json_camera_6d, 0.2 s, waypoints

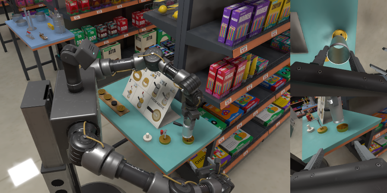R 282 334 1278, -27 -29 92, 96 -17 23, 88. L 239 152 1385, -1 79 61, 37 57 -73, 58. Base. Camera 1929, 0 -79 -62
{"right": {"position": [0.282, 0.334, 1.278], "rotation": [-0.095, -0.942, -0.321, 0.959, -0.174, 0.226], "gripper": 0.088}, "left": {"position": [0.239, 0.152, 1.385], "rotation": [0.927, -0.225, 0.300, 0.375, 0.569, -0.732], "gripper": 0.058}, "base": [0.000, 0.000, 0.000]}

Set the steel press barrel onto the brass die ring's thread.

{"right": {"position": [0.282, 0.334, 1.278], "rotation": [-0.096, -0.942, -0.322, 0.958, -0.175, 0.225], "gripper": 0.088}, "left": {"position": [0.253, 0.162, 1.396], "rotation": [0.865, -0.308, 0.396, 0.502, 0.537, -0.678], "gripper": 0.046}, "base": [0.000, 0.000, 0.000]}
